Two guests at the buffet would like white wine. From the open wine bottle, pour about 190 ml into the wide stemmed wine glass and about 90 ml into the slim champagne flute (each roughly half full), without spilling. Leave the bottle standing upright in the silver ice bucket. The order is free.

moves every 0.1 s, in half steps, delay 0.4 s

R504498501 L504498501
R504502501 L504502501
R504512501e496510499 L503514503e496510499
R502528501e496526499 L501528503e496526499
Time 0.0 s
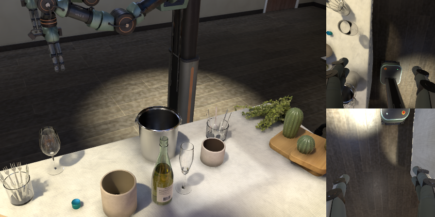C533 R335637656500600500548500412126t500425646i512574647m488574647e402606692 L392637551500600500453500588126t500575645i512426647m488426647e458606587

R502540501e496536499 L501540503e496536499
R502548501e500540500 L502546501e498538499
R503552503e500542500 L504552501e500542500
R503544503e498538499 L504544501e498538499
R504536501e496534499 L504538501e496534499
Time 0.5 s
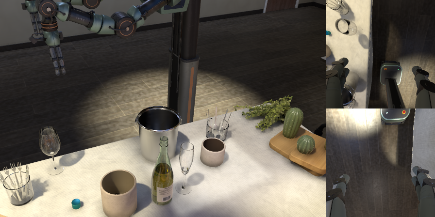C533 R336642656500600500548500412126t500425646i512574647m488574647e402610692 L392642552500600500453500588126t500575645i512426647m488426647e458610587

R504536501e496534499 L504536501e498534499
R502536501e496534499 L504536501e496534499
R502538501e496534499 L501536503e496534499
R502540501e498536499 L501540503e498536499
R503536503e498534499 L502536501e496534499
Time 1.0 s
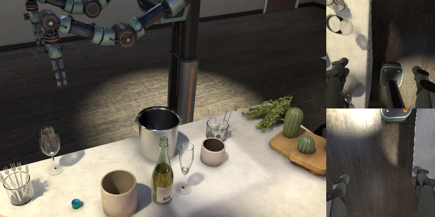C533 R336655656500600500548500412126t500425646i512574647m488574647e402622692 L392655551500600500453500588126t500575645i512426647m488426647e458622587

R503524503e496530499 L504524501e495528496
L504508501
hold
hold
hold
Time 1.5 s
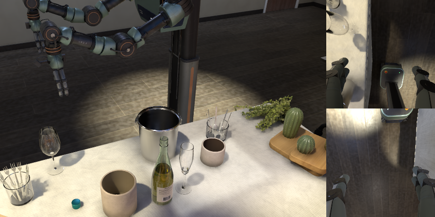C533 R335665656500600500548500412126t500425646i512574647m488574647e402633692 L392665551500600500453500588126t500575645i512426647m488426647e458633587

hold
R502500501 L504508487497504503500t500497500i500504500m500504500
L508518469493508508500t500488500i500512500m500512500
L514528448489514509500t500488500i500512500m500512500
L522532431484520510500t500490500i500511500m500511500
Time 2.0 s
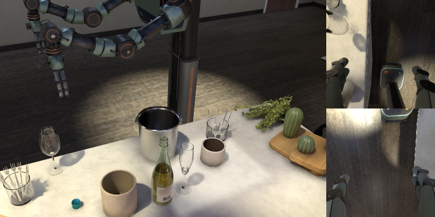C533 R336666656500600500548500412126t500425646i512574647m488574647e402635692 L392667551500600500453500588126t500575645i512426647m488426647e458635587

L534532425483524507500t500493500i500511500m500511500
L547532418484526505500t500494500i500511500m500511500
L554526421485528502500t500494500i500511500m500511500
L564522424484530499500t500494500i500511500m500511500
L570516430485530495500t500493500i500510500m500510500
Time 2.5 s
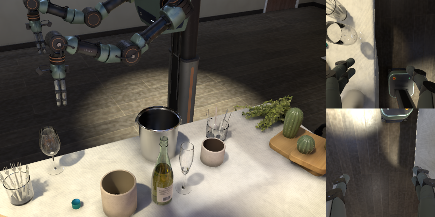C533 R335667656500600500548500412126t500425646i512574647m488574647e402635692 L395673538493599491464506593105t500562646i512440647m488440647e463640584

L575510434485530493500t500492500i500504500m500504500
L579504441486530491500t500491500i500504500m500504500
L584500445487530488500t500491500
L588494448488530484500t500498500i500506500m500506500
L586490452490528484500i500501500m500501500
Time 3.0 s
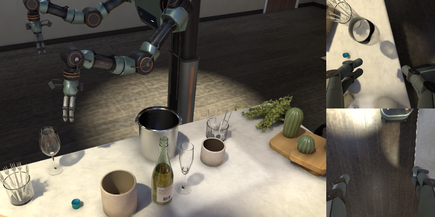C533 R336667656500600500548500412126t500425646i512574647m488574647e402635692 L412680517490597479491520598079t500552646i512456647m488456647e478647574

L588486454491528482500t500498500i500502500m500502500
L588484459490528480500t500489499i500507499m500507499
L588480461490528480500t500498500i500499500m500499500
L587476462491528481500t500500499
L584474466492526479500t500503500
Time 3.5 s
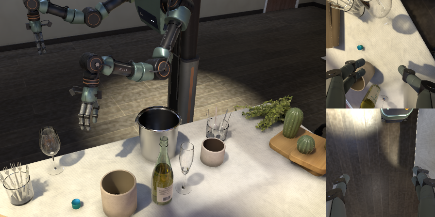C533 R336667656500600500548500412126t500425646i512574647m488574647e402635692 L433680503494596471519529594068t500545646i512460647m488460647e496650565

L586472466493526477500
L584470468493524475500
L584468468493524475500
L580468473493522475500
L582464473494522473500
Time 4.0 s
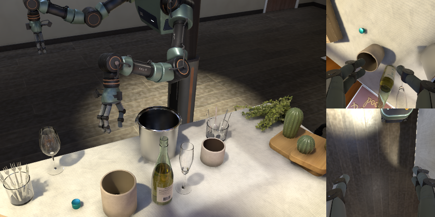C533 R336666656500600500548500412126t500425646i512574647m488574647e402635692 L459674490505593463552529580065t500542645i512460647m488460647e516647557

L579462475496522472500
L574462477498520472500
L564468482500516475500
L555472486498512479500
L540476492499510483500
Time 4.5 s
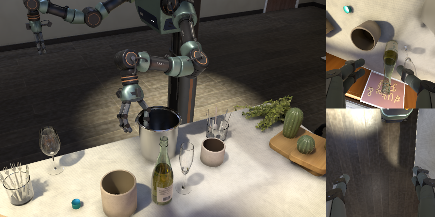C533 R336667656500600500548500412126t500425646i512574647m488574647e402635692 L482665481518587455574518565065t500542646i512460647m488460647e534636551

L526482498500506487500
L515490500
hold
hold
hold
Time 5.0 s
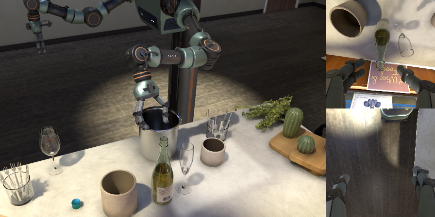C533 R336667656500600500548500412126t500425646i512574647m488574647e402635692 L496658477530582451584501554065t500542646i512460647m488460647e545624548

hold
hold
L504496508
L506496508
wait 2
L503498503t500499500i500501500m500501500
L507504498t500495500i500505500m500505500
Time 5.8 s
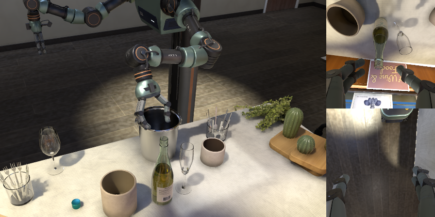C533 R336667656500600500548500412126t500425646i512574647m488574647e402635692 L498657477531582452584500554065t500542646i512460647m488460647e546622548

L511514491
L514526483t500495500i500505500m500505500
L517538478t500495500i500505500m500505500
L521544473t500495500i500505500m500505500
L522546471t500495500i500505500m500505500
